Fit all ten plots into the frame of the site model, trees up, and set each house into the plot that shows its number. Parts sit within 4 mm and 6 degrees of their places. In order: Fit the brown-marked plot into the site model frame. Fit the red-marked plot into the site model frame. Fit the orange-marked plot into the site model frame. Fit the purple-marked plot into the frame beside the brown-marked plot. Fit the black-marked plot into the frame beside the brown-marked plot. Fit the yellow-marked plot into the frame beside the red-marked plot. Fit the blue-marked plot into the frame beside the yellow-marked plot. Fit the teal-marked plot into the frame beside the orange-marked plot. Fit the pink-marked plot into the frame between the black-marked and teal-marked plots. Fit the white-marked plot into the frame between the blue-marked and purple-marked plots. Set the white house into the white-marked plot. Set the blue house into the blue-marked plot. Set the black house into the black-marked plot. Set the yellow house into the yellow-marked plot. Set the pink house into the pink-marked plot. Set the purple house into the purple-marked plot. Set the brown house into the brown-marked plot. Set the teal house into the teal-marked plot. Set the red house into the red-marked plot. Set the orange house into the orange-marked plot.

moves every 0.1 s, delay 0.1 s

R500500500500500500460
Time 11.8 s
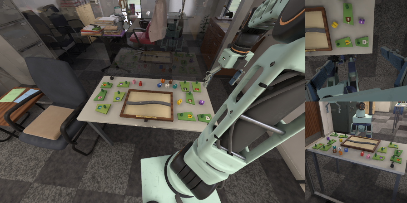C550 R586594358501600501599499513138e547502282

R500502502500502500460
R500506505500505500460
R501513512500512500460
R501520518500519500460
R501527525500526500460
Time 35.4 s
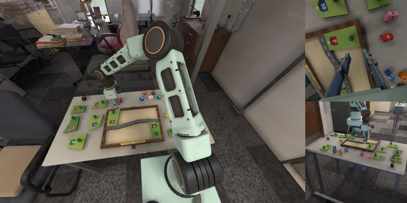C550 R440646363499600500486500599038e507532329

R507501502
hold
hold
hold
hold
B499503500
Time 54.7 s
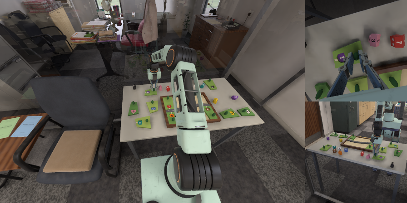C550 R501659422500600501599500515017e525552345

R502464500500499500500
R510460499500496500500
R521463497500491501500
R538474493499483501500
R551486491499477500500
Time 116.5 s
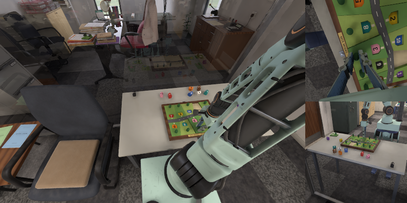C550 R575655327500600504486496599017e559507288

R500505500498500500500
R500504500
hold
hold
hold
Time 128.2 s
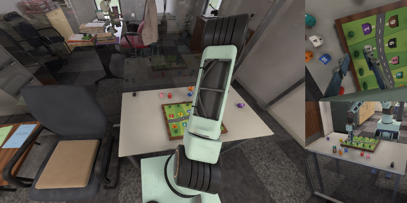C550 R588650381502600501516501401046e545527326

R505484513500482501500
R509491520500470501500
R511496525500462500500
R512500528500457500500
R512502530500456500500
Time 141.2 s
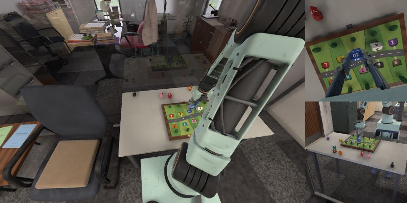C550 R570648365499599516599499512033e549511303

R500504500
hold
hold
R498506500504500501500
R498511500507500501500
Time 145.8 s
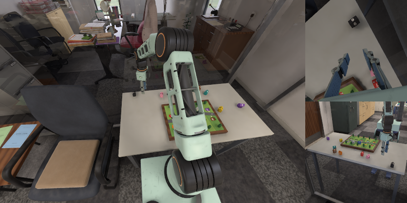C550 R478645405500600499513501599046e513537334

R463501516501484501500
R476501511501490501500
R485500507501494500500
R493500504501497500500
hold
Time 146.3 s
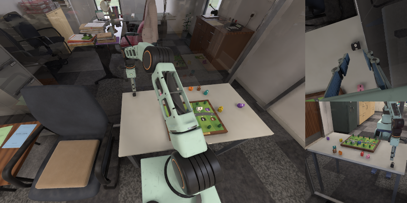C550 R460646412500600500487500599046e503551340

hold
hold
R498505500
R496511500
R494521499
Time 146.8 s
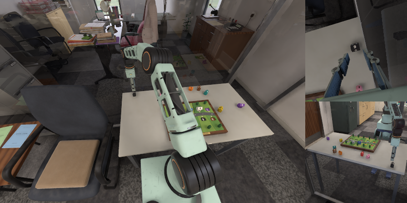C550 R459647412500600500486500599046e503551340

R494527498
R496527499
R499522500
R500514500500501501500
R500508500
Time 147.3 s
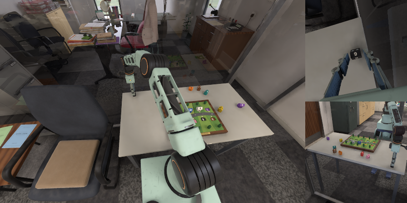C550 R457658412500600500486500599046e500558342

R500504500
hold
hold
hold
R500500500500500500478
hold
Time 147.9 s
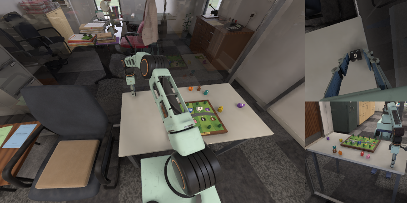C550 R457662412499600500487500599046e501559343

hold
hold
hold
hold
R500496500
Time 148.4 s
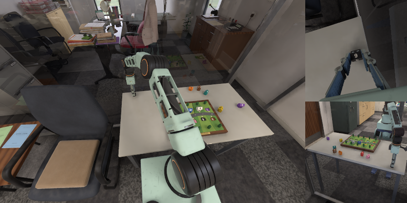C550 R457662412499600500487500599033e501559343

R500490500
R500479500
R501466500
R506459498500506499500
R516461493500516499500
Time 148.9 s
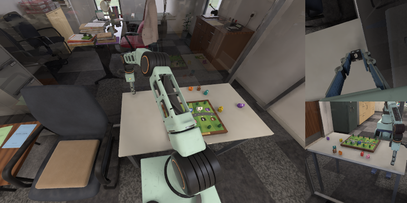C550 R457653412499600500487500599033e501554341

R527470488500527500500
R537483484499537500500
R543493482499543500500
R544498481499544500500
R545499480499544499500
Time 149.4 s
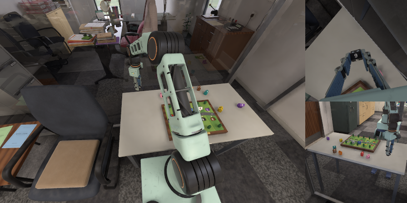C550 R473639405499600501542500591033e509535332

R545500480499544499500
R545500480500544500500
R544500480500544500500
R544500480499544499500
R544500479499544499500
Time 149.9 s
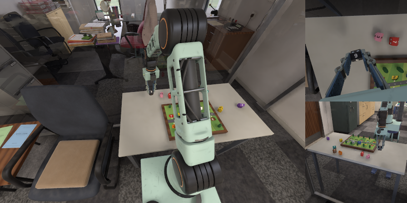C550 R498639394499600502596501528033e516522322

R544499479500544500500
R544499479499544500500
R544500479498544499500
R544501479498544499500
R544500478498544498500
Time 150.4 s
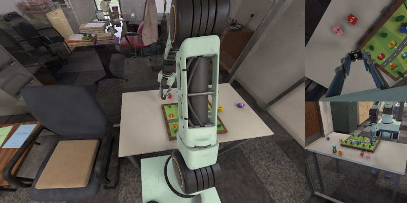C550 R523639383499600501584501446033e520515313

R544500478497544498500
R543500478497544498500
R543500478497544497500
R543499478497544496500
R543500478497544496500
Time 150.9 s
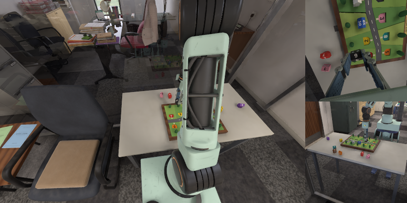C550 R547639371501600497515496401033e523513311

R543500478498544496500
R542500478498544496500
R542500478498544495500
R542500478498543494500
R541502479498543494500
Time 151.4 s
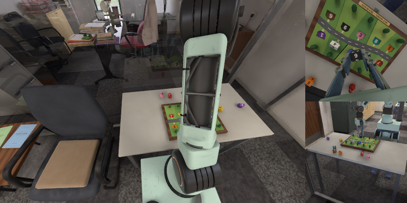C550 R569639360502600492442494419033e526514313

R540506481498541494500
R533514484498534495500
R521523489498522496500
R512525494498512497500
R504520498499505498500
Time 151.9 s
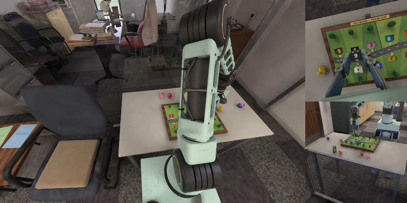C550 R589644349503599486402500479033e529522323

R501511500500501499500
hold
hold
R499500500
hold
R500503500
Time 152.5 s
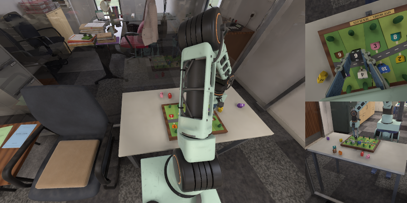C550 R591651348504599485401502486033e530525327

R500508501
R500511501
R500509500
R500506500
R500504500
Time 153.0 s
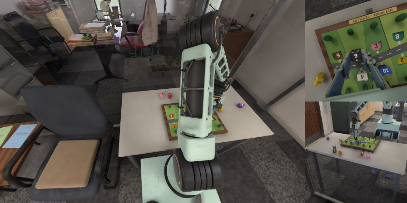C550 R591655349504599485401501485033e531527329

R500502501
R500501502501500501500
R500501502505500501500
R500502499510500501500
R500503498511500502500
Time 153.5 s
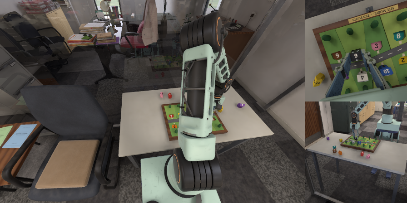C550 R591657349503599488401501486033e532527328

R500503498508500502500
R500503499504500501500
hold
hold
R499501501500500500513
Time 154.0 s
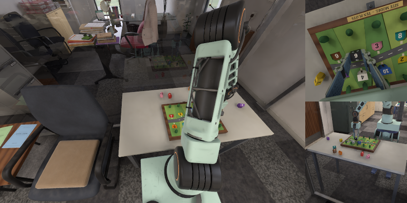C550 R591658348501600500401501486033e538522323

hold
hold
hold
hold
hold
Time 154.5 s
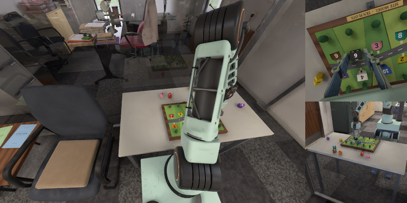C550 R591658348501600500401501486046e538522323

R500495500
R500488500
R500479500
R502472501500499500500
R511474506500493500500
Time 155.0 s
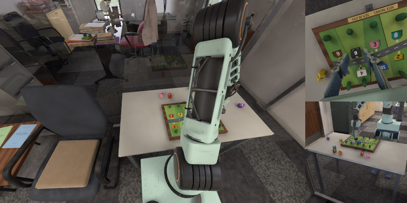C550 R591653348501600500401501486046e536519320

R522481513500486500500
R538492523500478500500
R548500529500471500500
R553504532500469500500
R553504532500469499500
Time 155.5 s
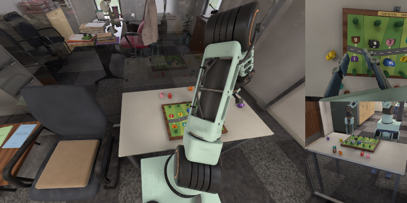C550 R609644359501600500414501449046e544522322

R545504528501473499500
R536504522501478500500
R525503515501485500500
R514502509501491499500
R506500504
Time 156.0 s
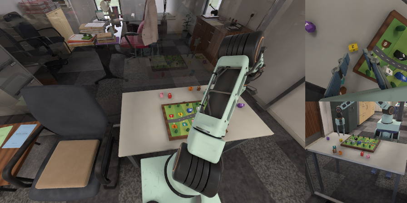C550 R629646371501600500441500419046e562536328

hold
hold
hold
hold
R501505500
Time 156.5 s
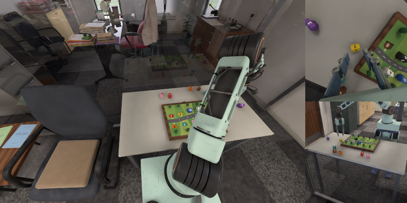C550 R630646372502600501443502418046e563537328

R503512499
R504521498
R505526498
R503526498
R501521499
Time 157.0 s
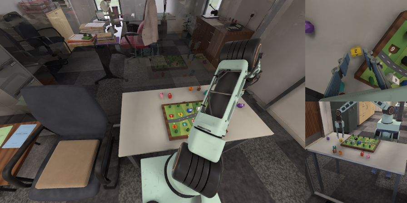C550 R632656371502600501443501418046e566541330

R500514500
R500509500
R500504500
hold
hold
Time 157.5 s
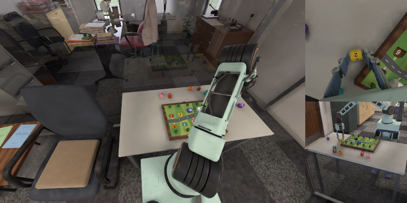C550 R632662371502600501443502418046e568545332

R500500500500500501478
hold
hold
hold
hold
hold
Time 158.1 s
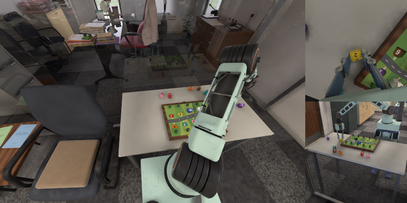C550 R632662371501600501443501418033e568545332

R500497500
R500491500
R500481500
R500469500
R495462499500496500500
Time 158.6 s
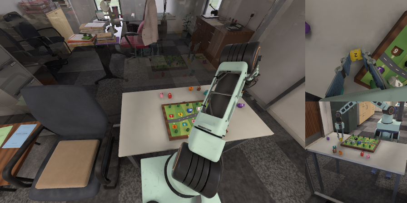C550 R632657371501600501443501418033e567543330

R487461498500489500500
R475469496500479500500
R464480495500469500500
R456490494499463500500
R453497493499461501500
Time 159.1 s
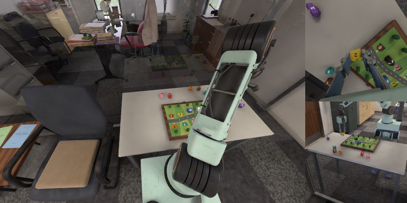C550 R622640369501600502471502404033e559528322

R452500493499460501500
R452500493500460501500
R451500493501460501500
R452500493502460500500
R452499493503460500500
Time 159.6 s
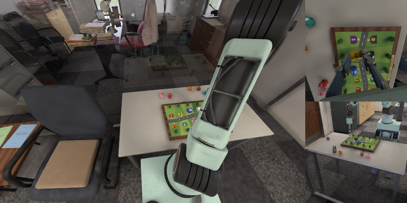C550 R595639365500600503545502411033e549515312

R452499493504461500500
R451500493505461499500
R450500492505460498500
R452502492504461498500
R456507493503464498500
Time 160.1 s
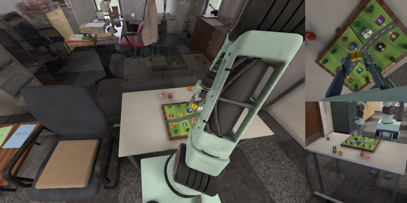C550 R571639362499600510592504460033e542507299

R465515495503472498500
R477523497504482499500
R489524498503491500500
R497518499502497500500
R500510500
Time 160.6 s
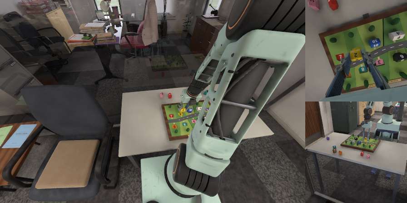C550 R552648359497599516599501513033e542507299

R500504500
hold
hold
hold
R500506500
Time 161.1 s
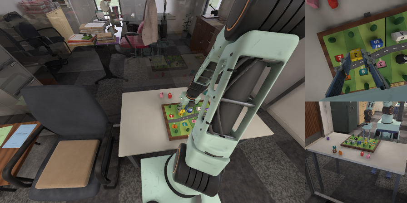C550 R552651359497599517599500513033e543508301

R501511500500499500500
R501511500
R500507500
R500504500
R500503500
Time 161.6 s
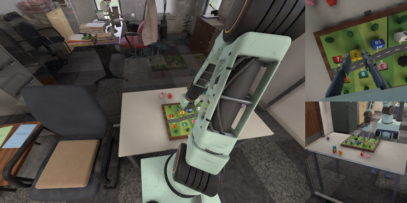C550 R552655359497599517599500514033e544510304

R500502498499500500500
R500501498497500500500
R500501500493500499500
R500502503490500498500
R500503503491500499500
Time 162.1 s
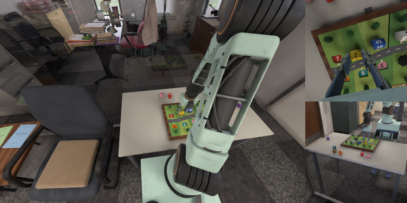C550 R552656359498600509599501514033e543511307

R500504503494501499500
hold
hold
hold
R500500500500500500513
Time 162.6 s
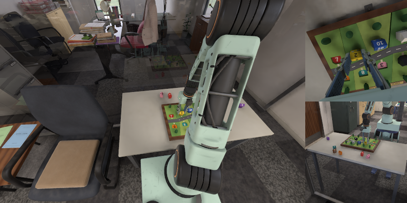C550 R552657360500600501599500513033e540514313

hold
hold
hold
hold
hold
R500495501
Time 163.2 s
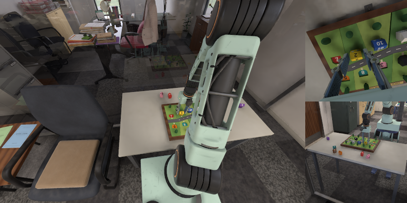C550 R552658360500600501599500513046e540514313

R500488501
R500479500
R499474501500499501500
R495475508500493501500
R490481517500487500500
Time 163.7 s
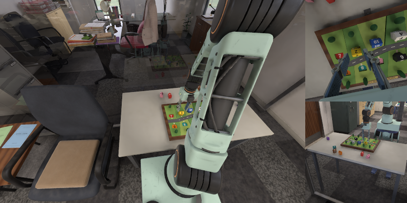C550 R551648361499600502599501515046e538510307

R482490529499479499500
R476497538499472500500
R472502544500467500500
R471503545501466500500
R471503545501466500500
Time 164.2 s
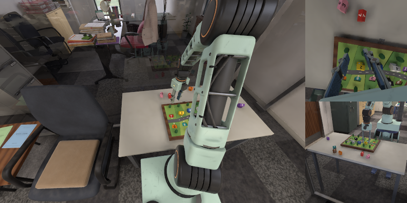C550 R539644379500600500580500560046e537514313

R472503545500466501500
R473503543500467501500
R475503540501470500500
R479503533502475500500
R483502526501480500500
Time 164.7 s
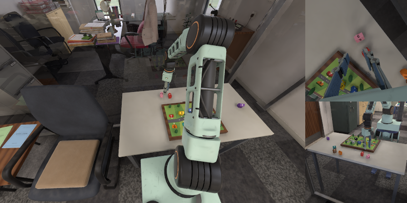C550 R524645402500600499531501595046e536527328

R489501518501487500500
R494501511501493500500
R497500504501497501500
hold
hold
